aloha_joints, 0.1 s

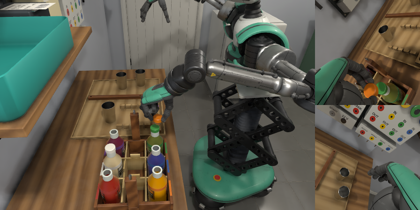R joints 126 25 -76 100 -99 100 -107, 484 -4 371, 0 0 -100, 100 0 0, 96, tips 15 -12 123, 21 106 124, 4 106 125, -13 107 122, -28 104 102. L joints 95 113 -71 107 110 -69 -23, 386 514 225, -1 0 -100, -96 29 1, 20, tips 15 -29 124, 24 -65 125, 6 -64 125, -10 -42 56, -22 -41 51. Torso joints 194. Base. Camera 299 1026 641, 14 -80 -58, -99 -17 0
[1.659, 1.971, -1.238, 1.863, 1.922, -1.201, -0.404, 0.21, 0.015, -0.029, 0.124, 0.024, -0.065, 0.125, 0.006, -0.064, 0.125, -0.010, -0.042, 0.056, -0.022, -0.041, 0.051, 2.191, 0.440, -1.335, 1.746, -1.736, 1.744, -1.873, 1.00, 0.015, -0.012, 0.123, 0.021, 0.106, 0.124, 0.004, 0.106, 0.125, -0.013, 0.107, 0.122, -0.028, 0.104, 0.102, 0.194, 0.000, 0.000, 0.000]

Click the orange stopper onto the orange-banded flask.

[1.651, 1.949, -1.252, 1.686, 1.964, -1.240, -0.565, 0.06, 0.017, -0.048, 0.118, 0.023, -0.055, 0.122, 0.005, -0.056, 0.121, -0.010, -0.042, 0.057, -0.021, -0.040, 0.052, 2.191, 0.439, -1.335, 1.745, -1.736, 1.744, -1.873, 1.00, 0.015, -0.012, 0.123, 0.021, 0.106, 0.124, 0.004, 0.106, 0.125, -0.013, 0.107, 0.122, -0.028, 0.104, 0.102, 0.194, 0.000, 0.000, 0.000]
